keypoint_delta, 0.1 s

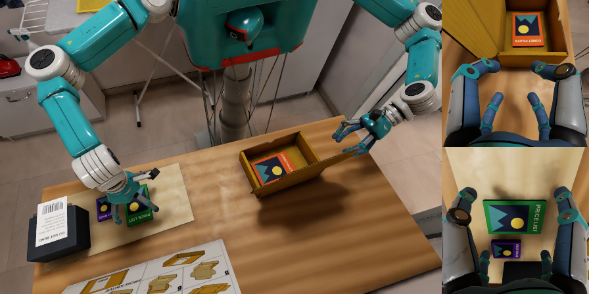R -249 638 193, 1 100 -1, -43 0 -90, 126, tips 0 -71 123, 72 0 124, 0 72 123, -72 0 123. L 364 607 347, -71 65 -28, -68 -53 50, 59, tips 0 36 123, 36 0 123, 0 -36 123, -36 0 123. Base. Camera 708, -1 87 49, 100 1 0

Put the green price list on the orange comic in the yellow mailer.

R496509498499501500499501499t500500500i500500500m500500500r500500500 L500500500t500501500i500500500m500500500r500500500 B500500500
